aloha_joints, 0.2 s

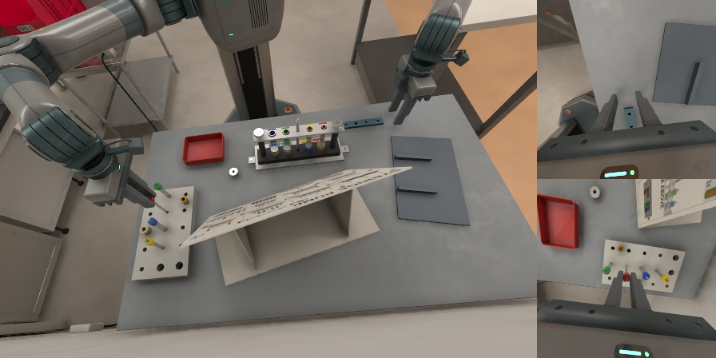R joints 107 53 -99 84 -81 95 -45, 651 -423 124, 0 0 -100, 97 -25 0, 16. L joints 95 54 -95 105 93 -89 -54, 591 329 28, 0 0 -100, 97 -25 0, 42. Torso joints 575. Camera 992 -161 659, -47 6 -88, 32 94 -10
[1.663, 0.943, -1.650, 1.824, 1.621, -1.551, -0.947, 0.33, 1.864, 0.931, -1.724, 1.465, -1.408, 1.667, -0.791, 0.13, 0.575]

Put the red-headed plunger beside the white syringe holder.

[1.663, 0.943, -1.650, 1.824, 1.621, -1.551, -0.947, 0.33, 1.853, 0.935, -1.726, 1.473, -1.414, 1.654, -0.788, 0.00, 0.575]
